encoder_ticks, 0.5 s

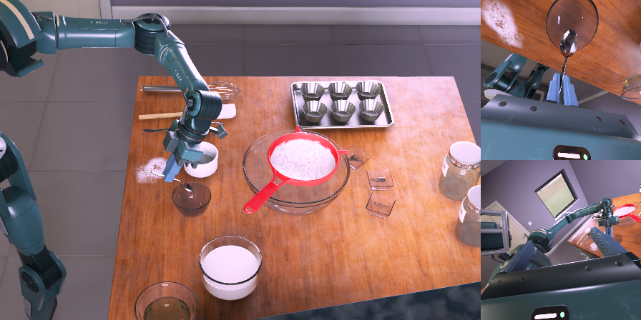R joints 62 24 -12 102 -56 84 -4, 382 -78 491, -26 96 -7, 91 22 -35, 110. L joints 76 58 -76 82 -72 93 84, 468 307 134, -20 -38 -90, 87 -49 1, 6. Torso joints 493. Camera 1490 -530 1442, -50 52 -69, 72 70 1
2755,2320,1913,3205,1415,3006,2004,110,2914,2711,1181,2978,1230,3109,3006,6,493

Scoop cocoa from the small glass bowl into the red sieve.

2755,2320,1913,3205,1415,3006,2004,110,2876,2703,1172,2971,1221,3070,2990,0,493
